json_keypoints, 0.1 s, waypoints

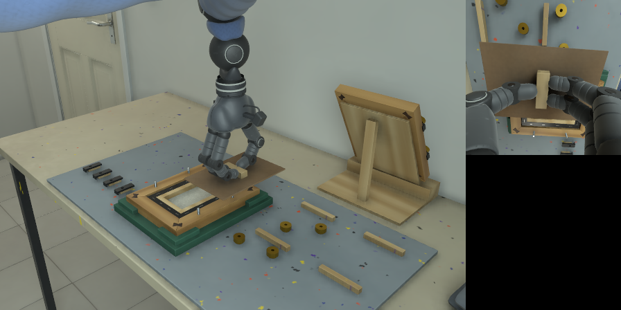R 758 -269 134, 2 -2 -100, -100 1 -2, 13, tips 0 -20 158, 15 16 160, -15 15 160. Base. Camera 154 -921 614, 61 66 -44, 73 -68 -1
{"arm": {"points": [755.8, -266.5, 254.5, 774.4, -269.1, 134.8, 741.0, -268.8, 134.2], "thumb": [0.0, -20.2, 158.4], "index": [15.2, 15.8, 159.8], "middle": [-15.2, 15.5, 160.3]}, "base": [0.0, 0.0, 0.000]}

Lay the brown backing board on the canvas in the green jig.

{"arm": {"points": [733.7, -206.7, 244.5, 744.5, -206.2, 124.5, 724.0, -206.0, 124.5], "thumb": [0.0, -15.5, 155.7], "index": [15.2, 10.9, 157.7], "middle": [-15.2, 9.9, 157.9]}}
